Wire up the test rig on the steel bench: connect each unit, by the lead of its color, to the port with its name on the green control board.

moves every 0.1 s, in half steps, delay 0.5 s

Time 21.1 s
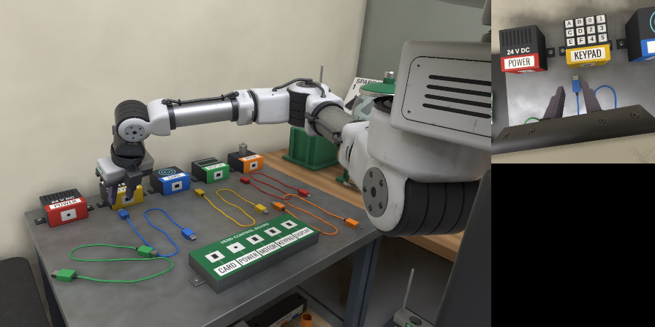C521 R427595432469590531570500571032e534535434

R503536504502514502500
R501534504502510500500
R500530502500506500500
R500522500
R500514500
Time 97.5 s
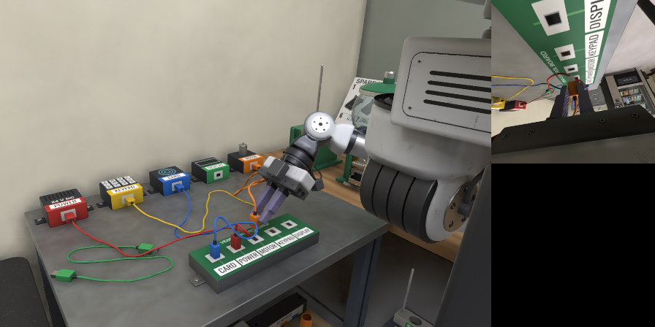C521 R507589404445570455563500422017e622571398

R504518497502502500500
R502520498
R500516500
R500512500
R500510500500500498500e502494502
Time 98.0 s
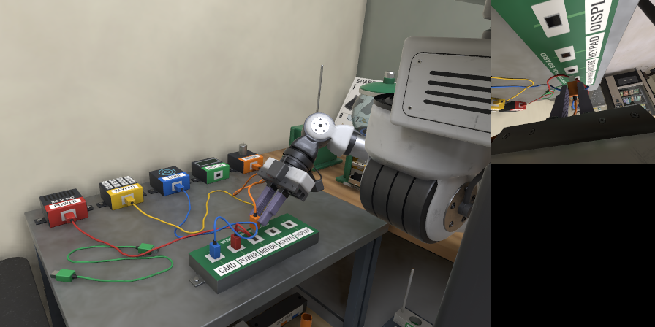C521 R507590404445571456563500422017e622571398

hold
hold
hold
hold
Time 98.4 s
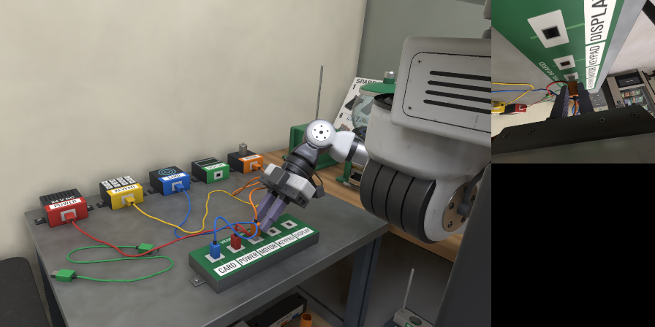C521 R507594403444571457562501422017e622573396

R500508500502500498500
R500514500
R498520498503500495500
R498526498
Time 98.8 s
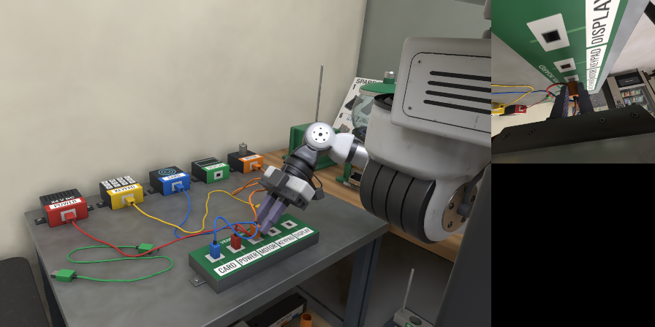C521 R507594403445571456562500422017e623573396

R496528499505498493500
R496526499
R496528499
R496526499
R496520499503500493500
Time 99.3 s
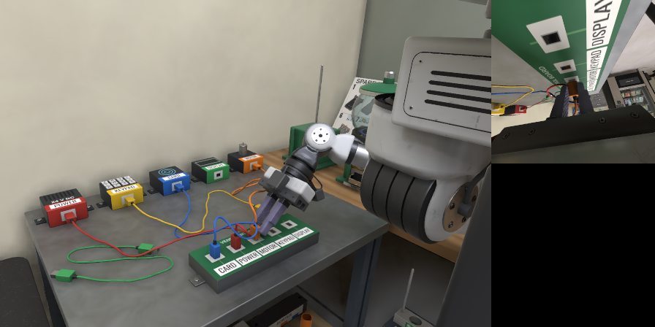C521 R507595403444571457562501421017e623573396

R498514500501500496500
R498506500500500498500
R500500502500500500500
R500498502500500500500
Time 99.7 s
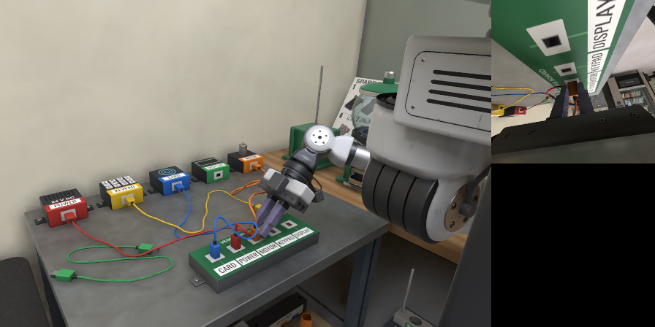C521 R507596403445571457562501422017e622573396

hold
hold
R500498502500500500514
hold
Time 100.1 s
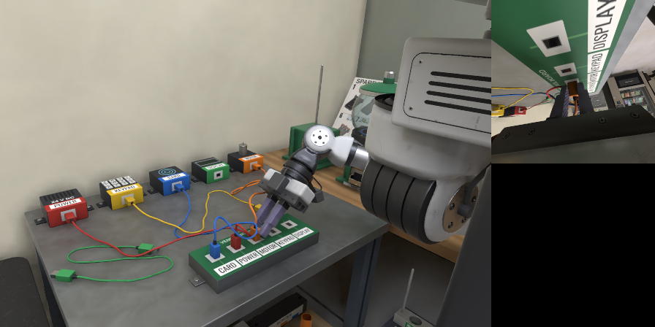C521 R508596403445571456562500422017e622574396

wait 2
R500500500
hold
R500500500
R505490503
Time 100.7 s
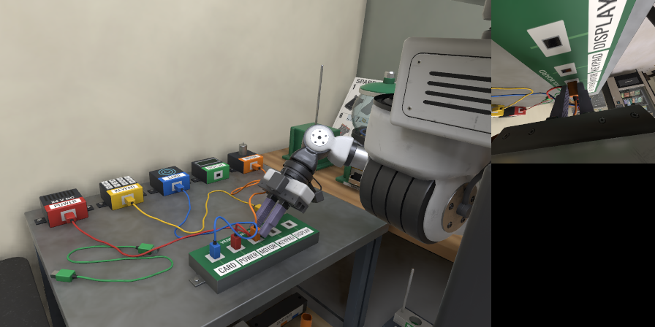C521 R508596403445571456562500422017e622574396

R510476508502504498500
R516452517506510491500e516456507
R519432525511518484500e517428515
R514422532515530473500e514390528
R508428539519544464500e499362537
R502450553521552453500
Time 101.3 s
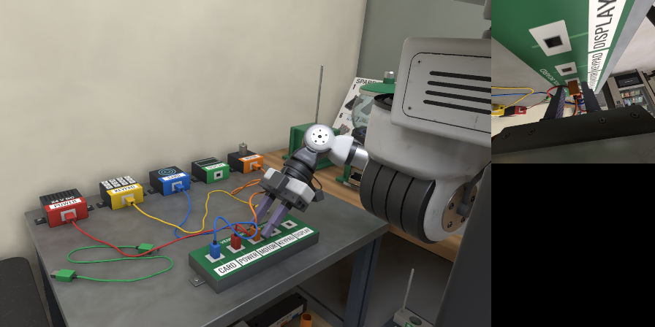C521 R508595404445571456562500422031e622574396

R500474561519556450500
R497492570512556447500e429352556
R500500571508558446500
R502500571501558443500
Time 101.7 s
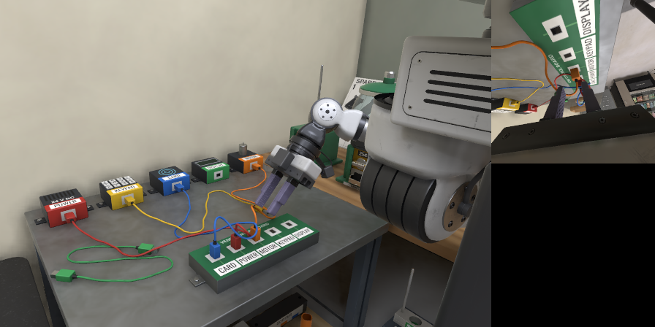C521 R511583409448580468552500414031e625559399

R501500567497558443500e386440563
R500500563491556445500e384470561
R499500559485556446500
R501498557480558447500
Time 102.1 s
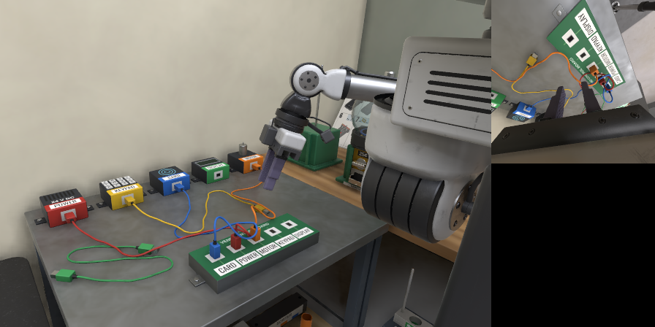C521 R511576420473596495516499401031e617528409

R498504551474558450500e389494538
R498526543471556455500e399518536
R498548533468552461500e413548535
R499572516470544469500e432562529
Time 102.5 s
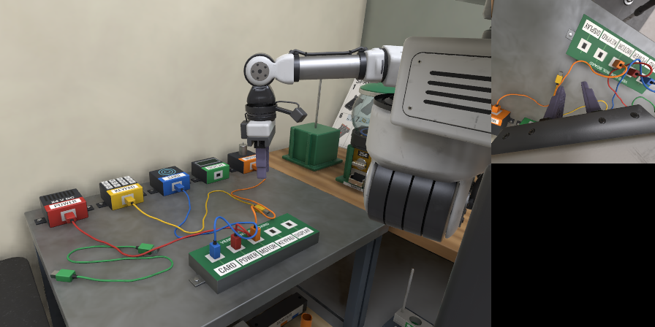C521 R511577435511599497475500403031e594513422

R499578506475534476500e445552521
R500562502485522487500e461528512
R500538500493512495500e479514506
R500516500498504498500e490504502
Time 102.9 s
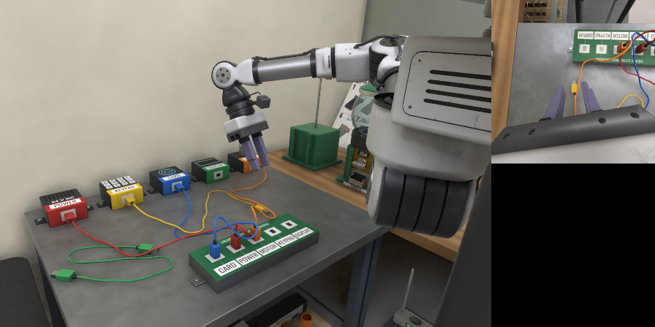C521 R511578445539587469439500421031e572512430

hold
hold
hold
R487502486502492502500
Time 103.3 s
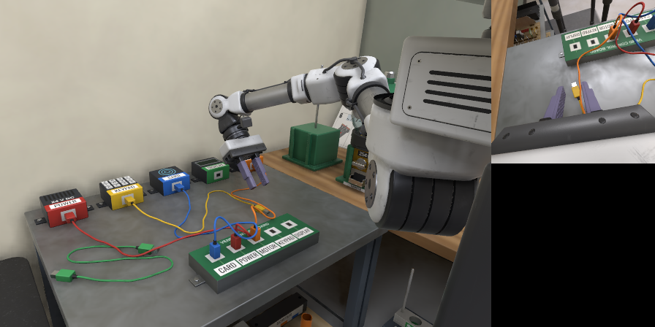C521 R511592447543571444420500439031e560523434

R474504470502484502500
R463506458500478502500
R463510456500478500500e469496500
R471520467500484500500
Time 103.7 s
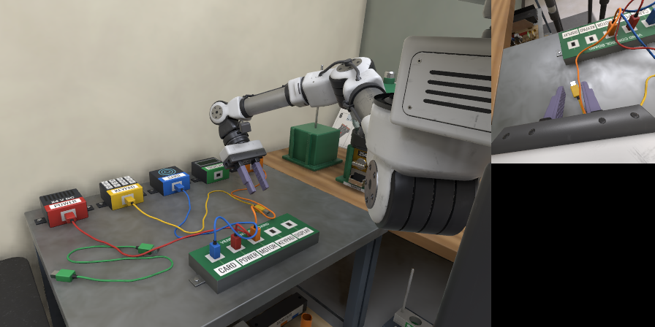C521 R511594447542570443419500441031e558523435

R485528485500492500500
R500528500
R512522510
R522512518
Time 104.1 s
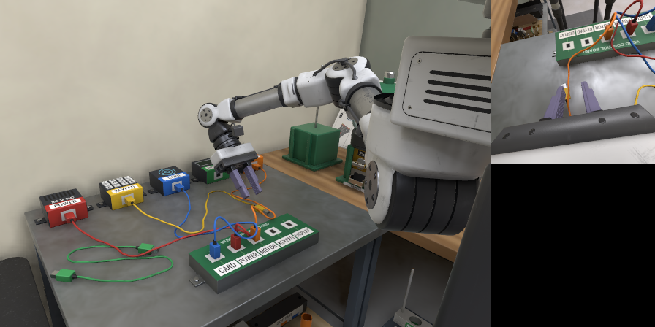C521 R506595441548571448427500432031e556523435

R527504523
R530500527
R529500525e516492497
R527506523
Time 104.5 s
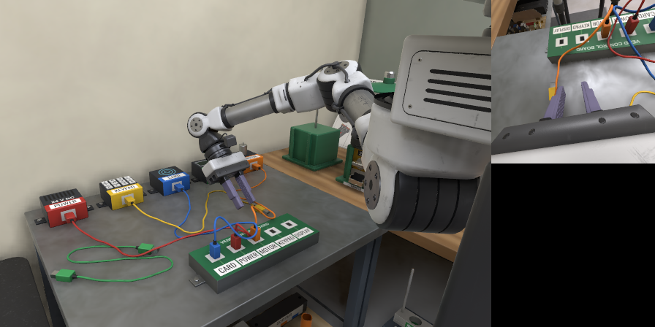C521 R503600438551571451431500428031e552525435

R520510519
R510518510
R500522502
R498516498
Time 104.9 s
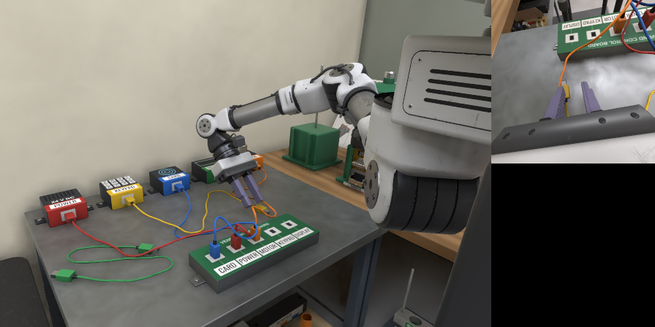C521 R509601443550571451430500428031e555526435

hold
R500500500
hold
R500500500500500500468
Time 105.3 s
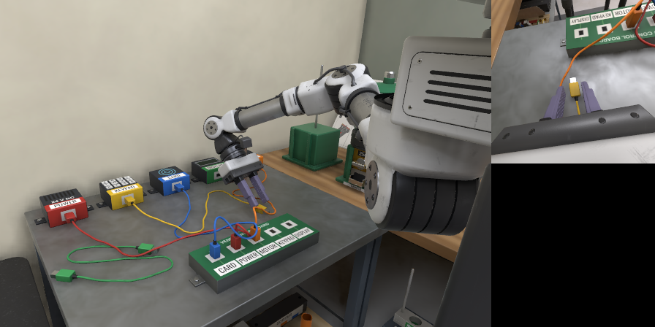C521 R512604446550571451430500428031e557526435

hold
hold
hold
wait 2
R500498500
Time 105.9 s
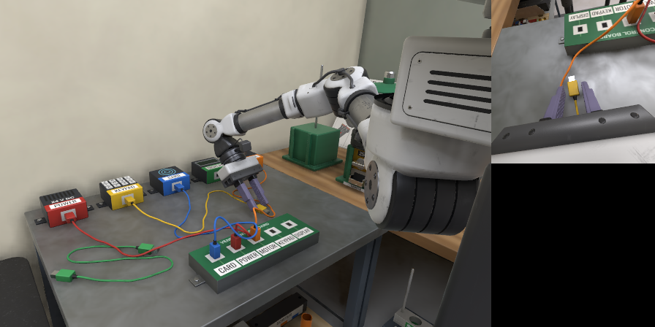C521 R512606446550571451430500428031e556528436

R496488503
R491474506503496504500
R483454507508488511500
R476440503516476517500e511438486
R470434494524462530500
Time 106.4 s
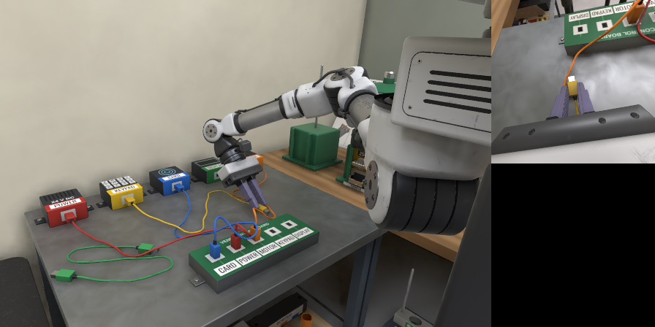C521 R512605446550571451430500428017e556528436

R468438484529450543500
R477452474528444552500e594456472
R484462470523444557500e622504476
R490470469518444562500e638546477
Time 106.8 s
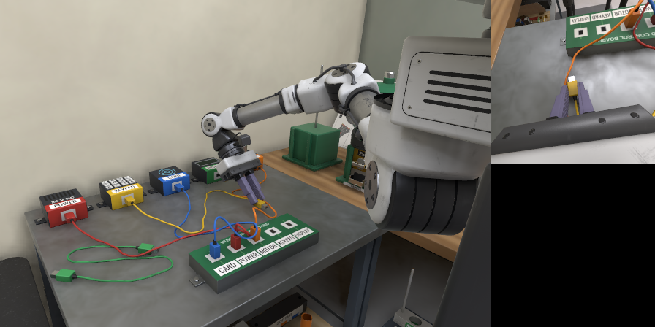C521 R510601447550574454433499426017e557525435

R492470467513444565500e640554467
R495472462505444566500
R496470456498444565500
R503474451492444563500
